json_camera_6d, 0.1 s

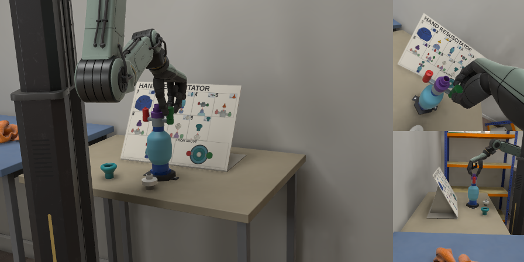R -87 -70 1590, 3 94 33, 50 -30 81, 18, tips 19 38 148, 31 75 149, 8 76 150, -13 52 67. Base. Camera 1328, -4 -97 -25
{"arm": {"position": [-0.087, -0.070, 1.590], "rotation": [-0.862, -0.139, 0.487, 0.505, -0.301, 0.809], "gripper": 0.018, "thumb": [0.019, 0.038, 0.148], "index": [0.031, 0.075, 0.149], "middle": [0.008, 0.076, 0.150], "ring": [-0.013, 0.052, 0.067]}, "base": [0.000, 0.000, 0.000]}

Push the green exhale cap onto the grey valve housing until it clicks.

{"arm": {"position": [-0.087, -0.059, 1.593], "rotation": [-0.862, -0.138, 0.488, 0.506, -0.296, 0.810], "gripper": 0.003, "thumb": [0.022, 0.065, 0.138], "index": [0.029, 0.062, 0.145], "middle": [0.008, 0.061, 0.144], "ring": [-0.013, 0.052, 0.067]}, "base": [0.000, 0.000, 0.000]}
